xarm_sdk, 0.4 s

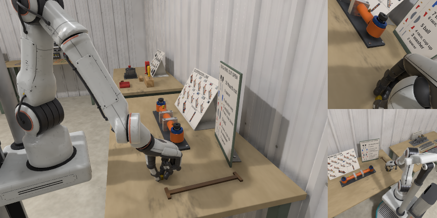R 427 -188 22, -1 0 -100, 95 32 -1, 7, tips 22 52 177, 34 80 179, 9 80 178, -14 57 94, -30 56 85. Base. Camera 201 -772 549, 36 85 -38, 92 -40 -3
arm.set_servo_cartesian([427.1, -187.7, 22.0, -179.7, -0.1, 108.8])
arm.set_gripper_position(41)
arm.move_thumb(21.6, 51.8, 176.8)
arm.move_index(33.6, 79.5, 178.7)
arm.move_middle(8.6, 79.9, 178.4)
arm.move_ring(-14.0, 56.9, 93.6)
arm.move_little(-30.0, 55.6, 84.6)
base.move(0.0, 0.0, 0.0)

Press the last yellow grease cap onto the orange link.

arm.set_gripper_position(1)
arm.move_thumb(21.5, 58.8, 175.4)
arm.move_index(33.0, 74.7, 177.2)
arm.move_middle(8.7, 75.3, 177.0)
arm.move_ring(-14.0, 57.9, 90.6)
arm.move_little(-30.0, 55.6, 81.6)
base.move(-0.1, 0.1, 0.0)
